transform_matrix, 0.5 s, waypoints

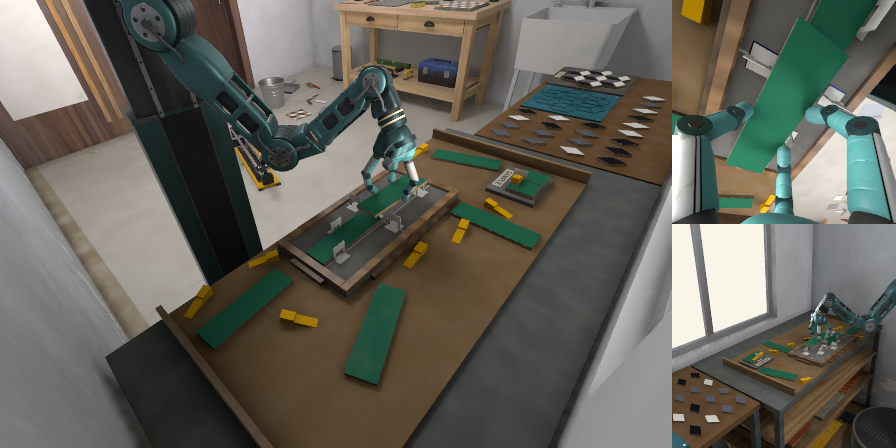R 397 319 91, -8 -3 -100, -99 -11 8, 66, tips 0 -49 153, 33 19 151, -33 19 151. Base. Camera 896 -180 563, -64 43 -64, 60 80 -7
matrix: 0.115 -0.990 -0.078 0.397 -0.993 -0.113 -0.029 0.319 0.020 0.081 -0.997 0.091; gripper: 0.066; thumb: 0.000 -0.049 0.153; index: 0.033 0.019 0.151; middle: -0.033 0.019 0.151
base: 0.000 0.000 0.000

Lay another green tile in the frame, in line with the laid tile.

matrix: 0.279 -0.956 -0.087 0.371 -0.960 -0.278 -0.024 0.371 -0.001 0.090 -0.996 0.092; gripper: 0.051; thumb: 0.000 -0.034 0.151; index: 0.025 0.015 0.149; middle: -0.024 0.015 0.149
